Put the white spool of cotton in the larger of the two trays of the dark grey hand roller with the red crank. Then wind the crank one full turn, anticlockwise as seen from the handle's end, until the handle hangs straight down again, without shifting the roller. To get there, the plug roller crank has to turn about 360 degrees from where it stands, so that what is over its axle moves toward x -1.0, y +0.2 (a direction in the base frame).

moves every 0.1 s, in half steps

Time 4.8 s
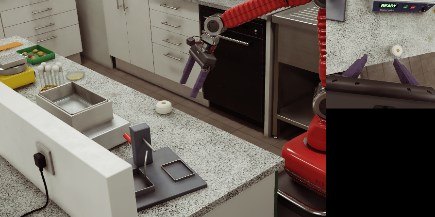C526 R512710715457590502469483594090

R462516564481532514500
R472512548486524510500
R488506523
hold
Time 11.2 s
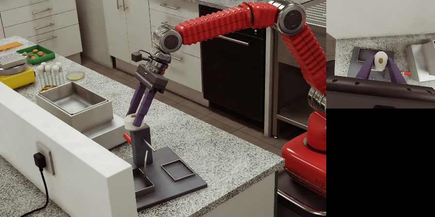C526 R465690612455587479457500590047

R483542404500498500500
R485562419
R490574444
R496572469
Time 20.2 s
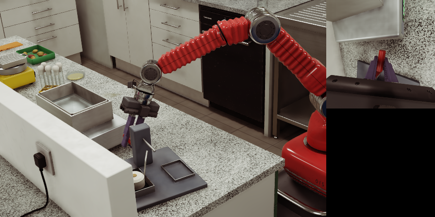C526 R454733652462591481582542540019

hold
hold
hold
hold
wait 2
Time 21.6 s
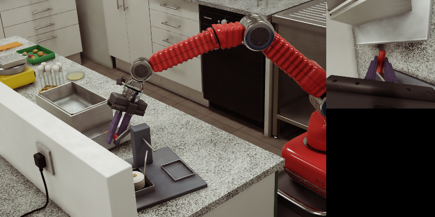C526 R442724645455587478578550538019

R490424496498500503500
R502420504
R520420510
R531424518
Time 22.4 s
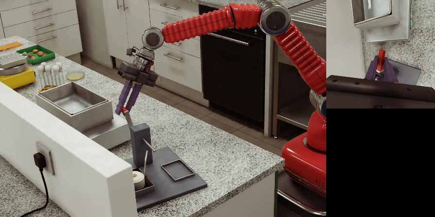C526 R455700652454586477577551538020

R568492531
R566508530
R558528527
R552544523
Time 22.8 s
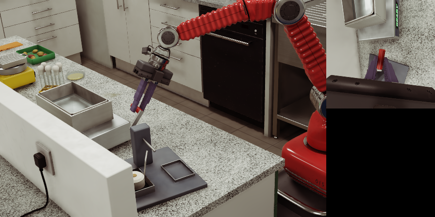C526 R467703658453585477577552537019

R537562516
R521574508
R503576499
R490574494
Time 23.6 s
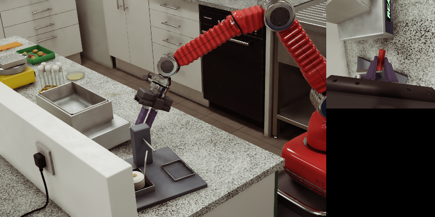C526 R463729656454586478577551538019

R461534480
R462528481
R466524483
R474518488501500498514
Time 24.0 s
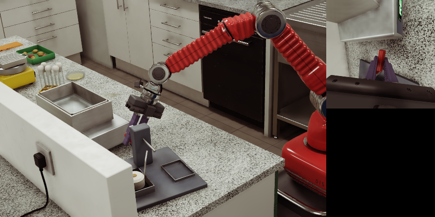C526 R456732652454586477577552537020

R485514493
hold
hold
hold
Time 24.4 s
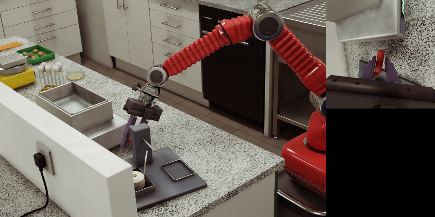C526 R454734652454586478578551538033

hold
hold
hold
R507480504500500500506
R516464508500500500516
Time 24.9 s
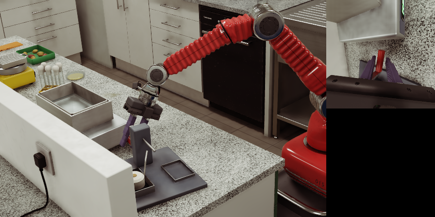C526 R455732652454586478577551538033

R529442514
R538430519500500500540
R543418522500500500540
R544418521501500498539
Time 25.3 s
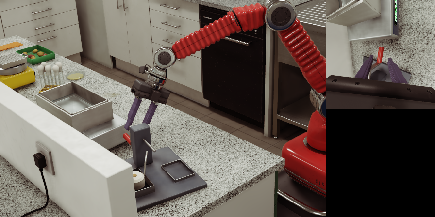C526 R463717656454586478577551538054

R539426517
R531440515
R523456512
R516470508
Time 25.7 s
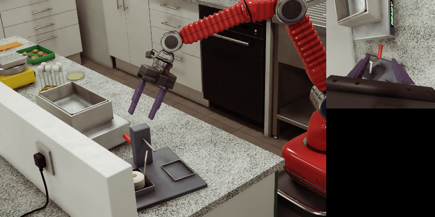C526 R469706659454586478577551538078

R507484504
hold
hold
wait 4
R502496501
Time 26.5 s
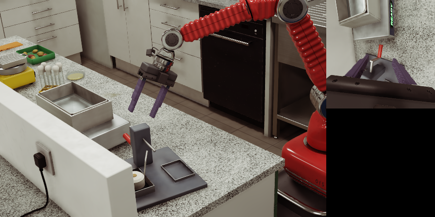C526 R470705659454586478578550538080

hold
hold
hold
R500498500
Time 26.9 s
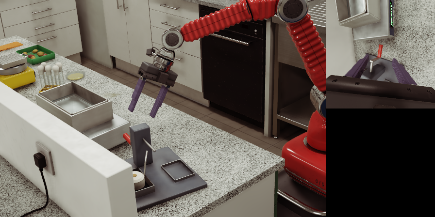C526 R470705659454586478578550538080

hold
hold
hold
hold
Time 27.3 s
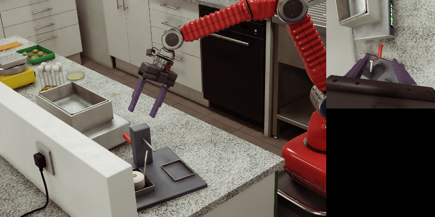C526 R470705659454586478578550538080

done
